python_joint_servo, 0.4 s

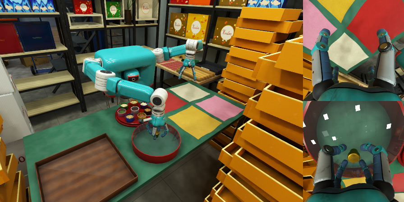R joints 98 30 -87 49 -77 84 92, 620 -155 72, 1 0 -100, -57 82 -1, 48, tips 0 -31 124, 31 0 124, 0 30 123, -31 0 123. L joints 91 80 -57 119 -68 101 -27, 382 290 209, 0 0 -100, 0 -100 0, 126, tips 0 73 123, 73 0 123, 0 -73 123, -73 0 123. Torso joints 321. Base. Camera 1097 -560 648, -68 52 -52, 59 81 4
right.servo_j([1.710, 0.531, -1.525, 0.849, -1.336, 1.470, 1.608])
right.gripper.move(0.048)
right.move_thumb(0.000, -0.031, 0.124)
right.move_index(0.031, 0.000, 0.124)
right.move_middle(0.000, 0.030, 0.123)
right.move_ring(-0.031, 0.000, 0.123)
left.servo_j([1.580, 1.402, -0.997, 2.080, -1.183, 1.770, -0.472])
left.gripper.move(0.126)
left.move_thumb(0.000, 0.073, 0.123)
left.move_index(0.073, 0.000, 0.123)
left.move_middle(0.000, -0.073, 0.123)
left.move_ring(-0.073, 0.000, 0.123)
torso.move(0.321)
base.move(0.000, 0.000, 0.000)

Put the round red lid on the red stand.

right.servo_j([1.697, 0.524, -1.528, 0.844, -1.342, 1.457, 1.606])
right.move_index(0.030, 0.000, 0.124)
right.move_middle(0.000, 0.031, 0.124)
